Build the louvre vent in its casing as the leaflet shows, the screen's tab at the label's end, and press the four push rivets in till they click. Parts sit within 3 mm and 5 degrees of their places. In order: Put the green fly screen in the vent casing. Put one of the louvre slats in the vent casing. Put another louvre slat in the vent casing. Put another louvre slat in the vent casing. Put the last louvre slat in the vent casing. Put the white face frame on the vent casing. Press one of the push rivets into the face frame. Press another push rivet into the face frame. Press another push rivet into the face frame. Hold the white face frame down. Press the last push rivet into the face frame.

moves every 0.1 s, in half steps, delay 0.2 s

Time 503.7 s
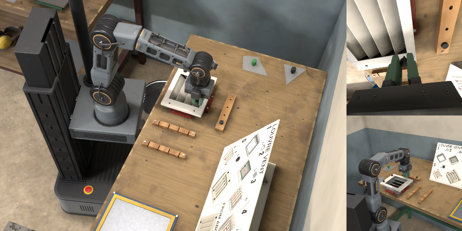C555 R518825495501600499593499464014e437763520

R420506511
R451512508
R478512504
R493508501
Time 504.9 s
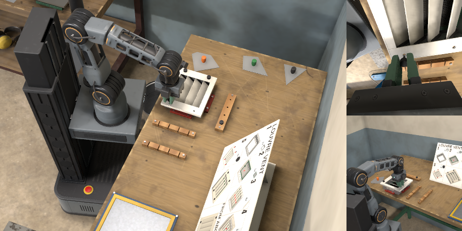C555 R494829498500600499593500463014e416765528

R500514500
R500510500
hold
hold
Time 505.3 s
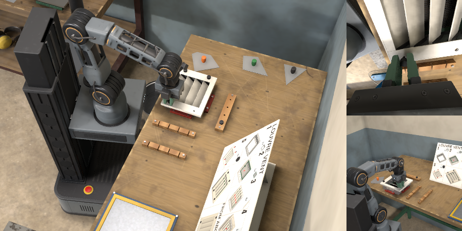C555 R494831498500600499593500463014e416765528

R500508500
R500518500
R500522500
R500522500
R500522500
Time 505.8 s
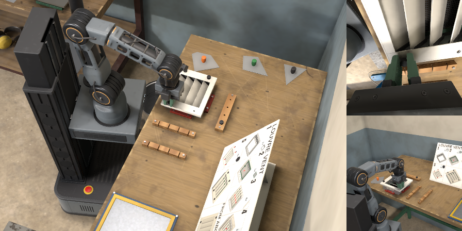C555 R494833498500600499593500463014e417765528

R500518500501500502500
R500504500
R500494500
R500490500
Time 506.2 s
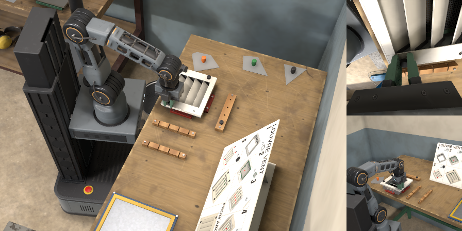C555 R494834498501600499593499463015e417765528

R500490500
hold
hold
R500496500
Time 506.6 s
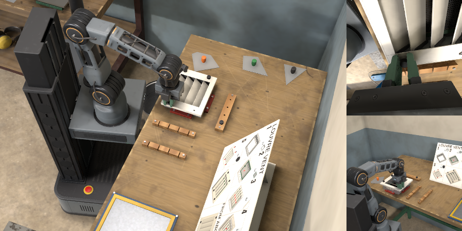C555 R494833498500600499593500463015e417765528

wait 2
R500502500
R499506498502500499510
R500506500502500499508
hold
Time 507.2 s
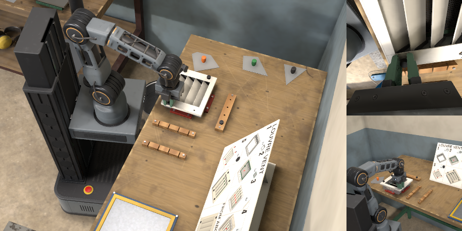C555 R494833498500600499593500464015e417765528

hold
hold
hold
R500498500
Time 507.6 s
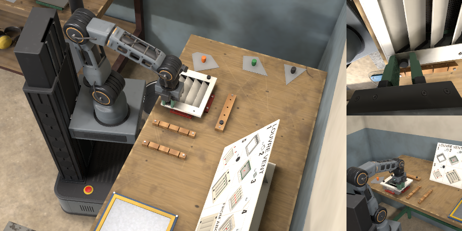C555 R494834498500600500593500464023e417765528

R500486500
R503474498
R519472492
R542478485500500500510
R573488476
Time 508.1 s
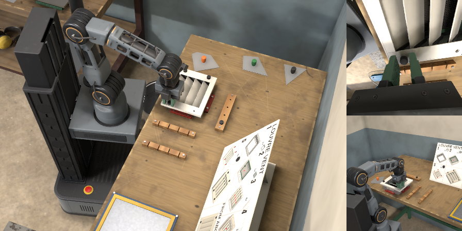C555 R494831498501600500593500464023e417765528

R594496468
R606504463
R609504464
R609504464
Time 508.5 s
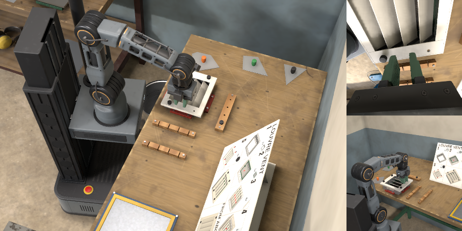C555 R508828493500600500593500464027e430763523

R609508464
R601520467497500500500
R586532471
R555534483
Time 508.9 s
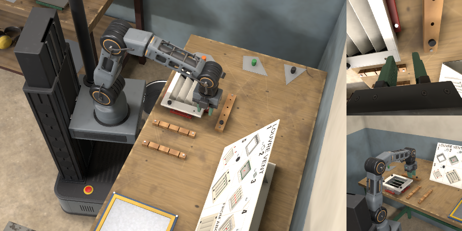C555 R528828486500600500593500463033e452766514

R525530490
R506518498
R502508499
hold
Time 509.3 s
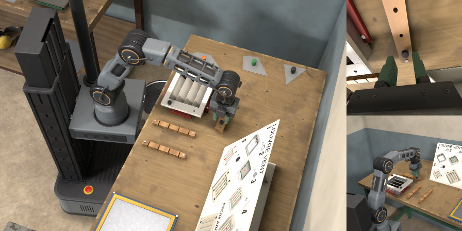C555 R543834481499600499593500463033e465772510

R500500500
R500502500
R500510500
R500520500
R500524500
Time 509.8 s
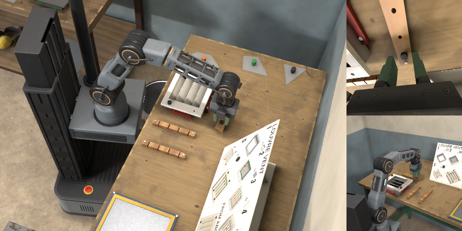C555 R543836481500600499593500463033e465772510

R500522500
R500514500
hold
hold
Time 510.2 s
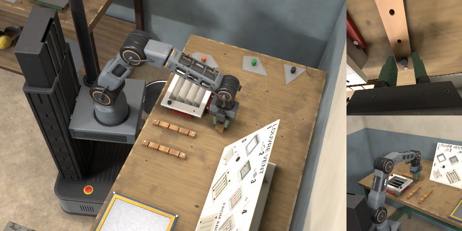C555 R544841481500600499593500463033e466772510

R500498500502500499468
hold
hold
hold
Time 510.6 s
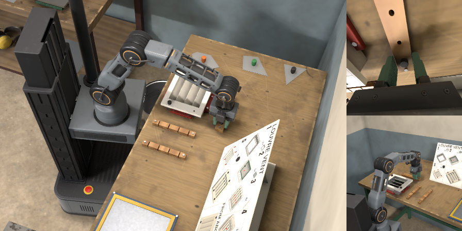C555 R544841481500600499593500463033e466772509

hold
hold
hold
hold
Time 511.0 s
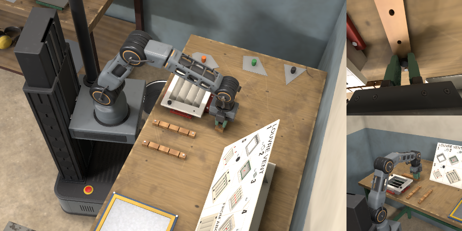C555 R544841481500600500593499463015e466772509

R500498500
R502484499
R500466500
R491444502
R478432507
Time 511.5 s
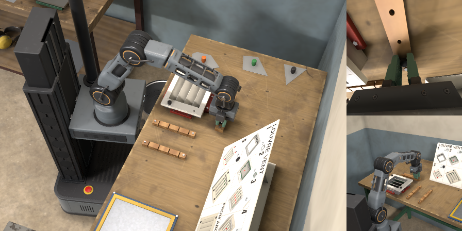C555 R544840481500600500593499463014e466772509

R448444515
R422466523
R405484528
R404494529
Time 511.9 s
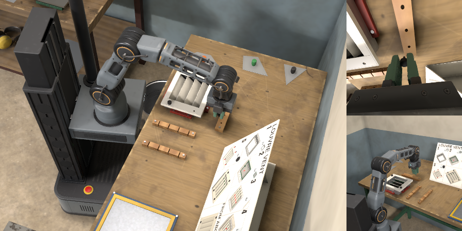C555 R538828482501600500593499463014e459769512

R426504522
R454510513
R479514506
R492510503
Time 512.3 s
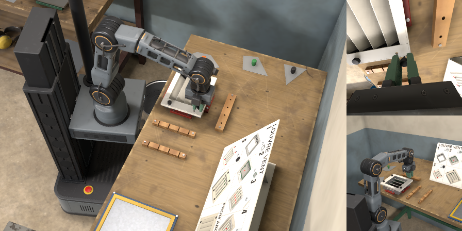C555 R520826488501600499593499463014e441764518

R500504500
hold
hold
hold
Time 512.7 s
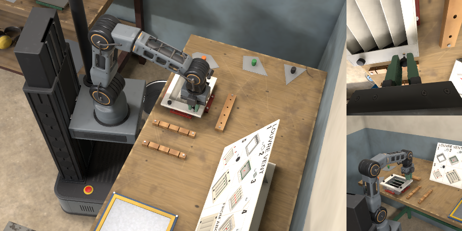C555 R517828489501600500593499463014e439764519

R500506500
R500512503501500502500
R500516503
R500516500
R500510500
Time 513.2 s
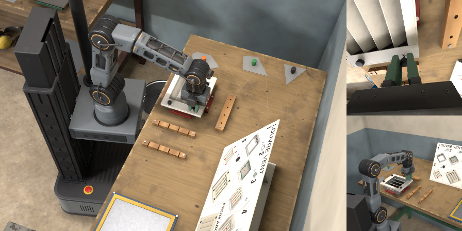C555 R517829489500600500593500463014e440764519

hold
hold
hold
R500510500
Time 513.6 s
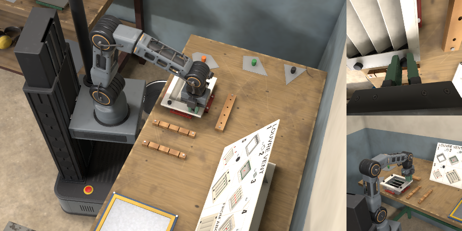C555 R517831489500600500593500463014e440764519

R500518500
R500522500
R500522500
hold
hold
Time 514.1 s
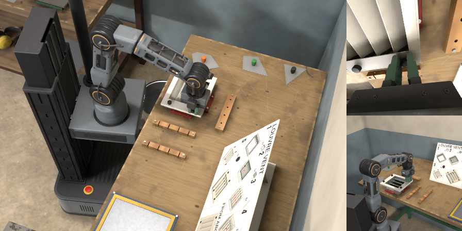C555 R517833489500600500593500463014e441764519

R500510500
R500500500
R500496500
R500494500
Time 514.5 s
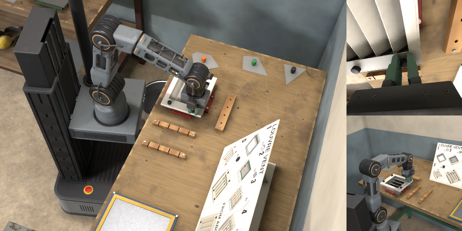C555 R517833489500600500593500463014e441764519

hold
hold
hold
R499500498
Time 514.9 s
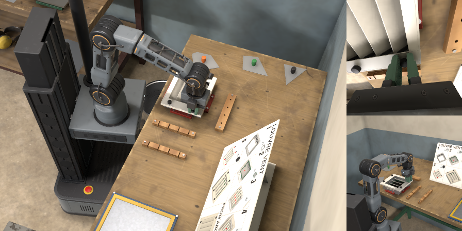C555 R517833489500600500593500463014e441764519

R499502498500500500510
R500500500500500500508
hold
hold
R500498500
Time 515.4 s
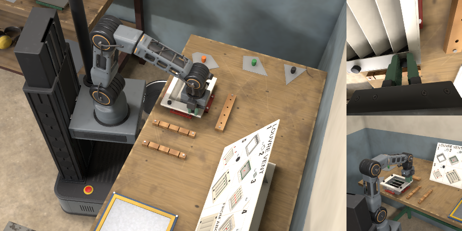C555 R517833489500600500593500463015e441764519

R500486500
R499470506
R495456526
R489448551500500500528
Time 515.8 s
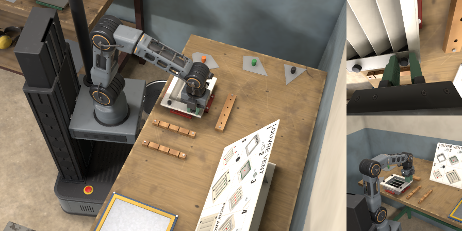C555 R517833489500600500593500463022e440764519

R485446578
R481444596
R480444604
R480444604
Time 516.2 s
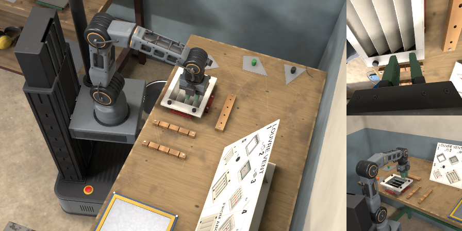C555 R516822499500600500593500463027e434763521

R480446599
R483450592
R486464569
R493478546
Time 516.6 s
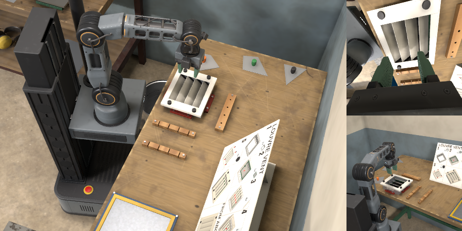C555 R511810521500600500593500464050e427763522

R497488522
hold
hold
hold
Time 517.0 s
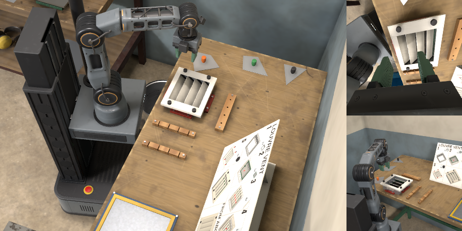C555 R510804531500600500593500463050e426763522

hold
hold
hold
hold
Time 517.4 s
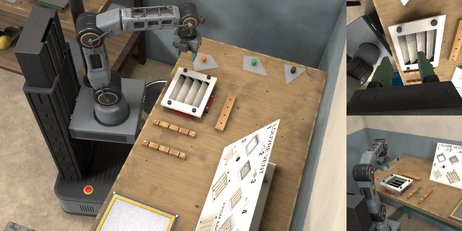C555 R509804531500600500593500463050e426763522

hold
hold
hold
hold
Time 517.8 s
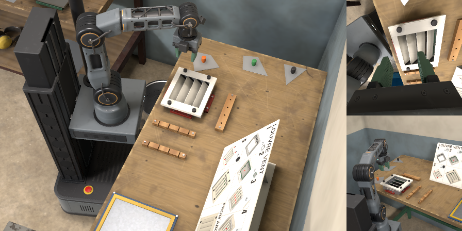C555 R509804531500600500593500463050e426763522

done
